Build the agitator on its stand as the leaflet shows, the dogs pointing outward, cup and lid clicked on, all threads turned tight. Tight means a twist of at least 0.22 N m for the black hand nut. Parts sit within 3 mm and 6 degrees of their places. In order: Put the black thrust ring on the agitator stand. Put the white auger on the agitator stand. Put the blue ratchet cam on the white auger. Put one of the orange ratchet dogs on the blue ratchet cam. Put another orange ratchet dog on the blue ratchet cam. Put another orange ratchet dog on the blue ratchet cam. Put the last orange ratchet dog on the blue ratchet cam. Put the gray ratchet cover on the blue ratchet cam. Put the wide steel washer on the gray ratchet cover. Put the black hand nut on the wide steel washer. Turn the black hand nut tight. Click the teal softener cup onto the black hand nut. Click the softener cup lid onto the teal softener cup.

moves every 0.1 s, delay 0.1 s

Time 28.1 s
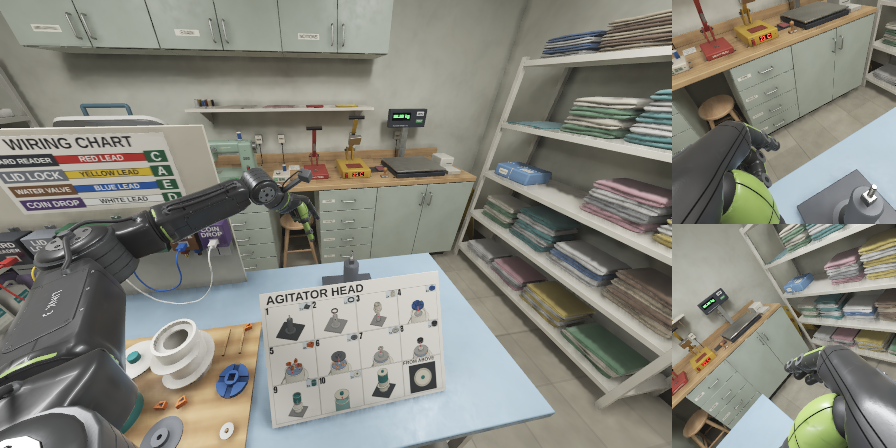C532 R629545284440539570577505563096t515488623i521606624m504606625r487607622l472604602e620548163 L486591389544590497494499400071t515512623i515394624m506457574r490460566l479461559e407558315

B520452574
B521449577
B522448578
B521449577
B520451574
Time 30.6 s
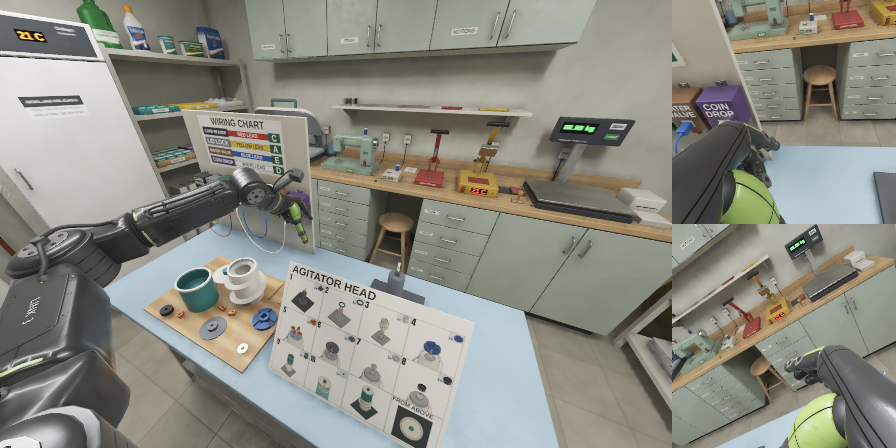C532 R628545283440539570577505563096t515488623i521606624m504606625r487607622l472604602e619548163 L477588382544590500500500400071t515512623i515394624m506457574r490460566l479461559e395557306

R499499499 L452489462500489501500
L449495466500485501500
L448502473500481501500
L448514485499479501500
L448525498498479501500
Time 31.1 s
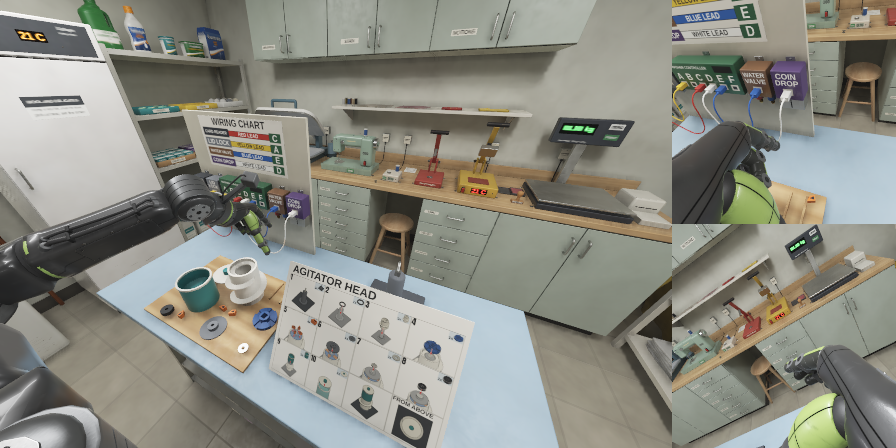C532 R628545284440539570577505563096t515488623i521606624m504606625r487607622l472604602e619548163 L454585366541590511524501403071t515512623i515394624m506457574r490460566l479461559e383556288

L451532511499483501500
L454534520500487501500
L457536524499489501500
L461536524499489501500
L471533520500492501500
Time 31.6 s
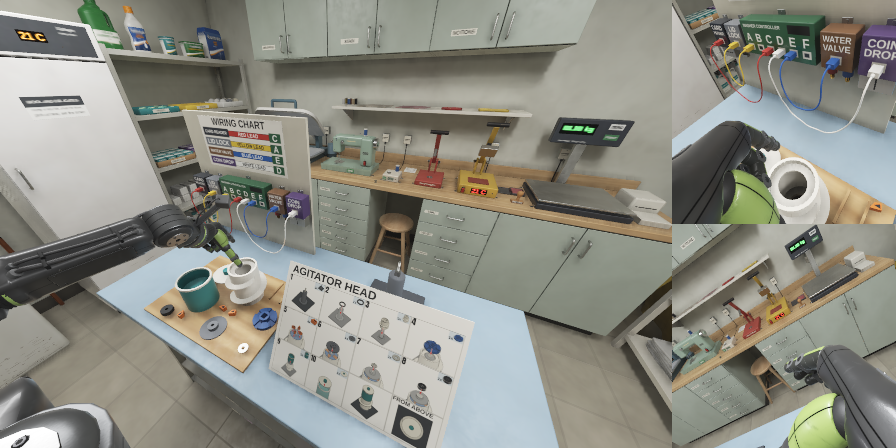C532 R628545284440539570577505563096t515488623i521606624m504606625r487607622l472604602e619548163 L426604374535591521553499415071t515512623i515394624m506457574r490460566l479461559e379556280

L481530513501494500500
L490525507
L496519503
L499510500500499501500
hold
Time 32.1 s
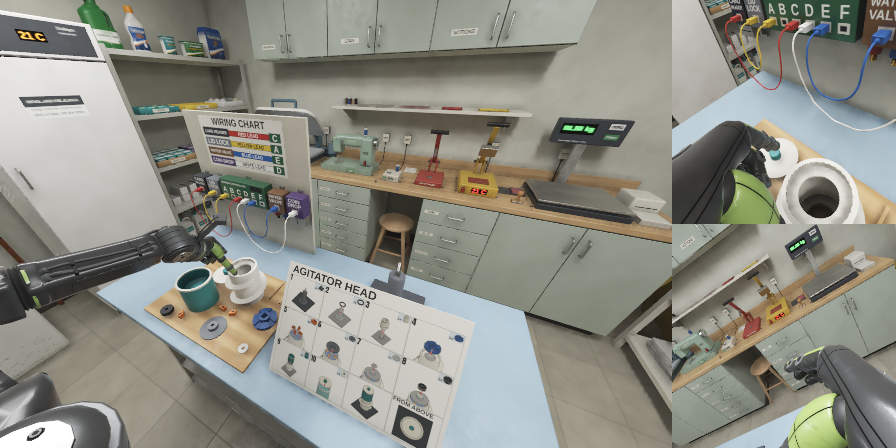C532 R628545284440539570577505563096t515488623i521606624m504606625r487607622l472604602e619548163 L419617379534591524559500419071t515512623i515394624m506457574r490460566l479461559e380556282

L501499499500500500500
hold
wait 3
L501499500
L502500500
hold
